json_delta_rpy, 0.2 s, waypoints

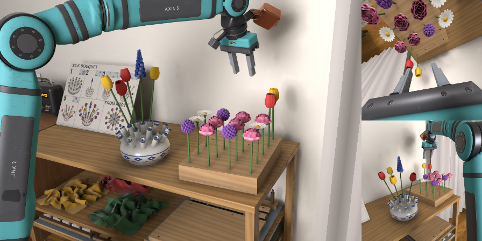R 601 535 318, 14 29 -95, -88 48 2, 50. Base. Camera 740 -611 570, -28 90 -34, 96 28 -6

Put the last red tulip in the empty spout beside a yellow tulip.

{"arm": {"position": {"x": 61.1, "y": 21.1, "z": -29.8}, "rotation": {"roll": -1.8, "pitch": -0.2, "yaw": 2.5}}, "base": {"forward": 0.2, "left": -0.1, "turn_left": 0.0}}
